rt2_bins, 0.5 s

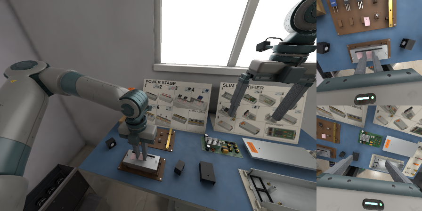R 473 -262 273, 0 0 -100, 0 -100 0, 128. L 402 124 64, 0 0 -100, -10 -100 0, 21. Base. Camera 144 13 483, 84 13 -53, 15 -99 0

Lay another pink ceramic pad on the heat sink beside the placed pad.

0 128 128 128 128 128 128 0 128 128 121 128 128 128 229 128 128 128
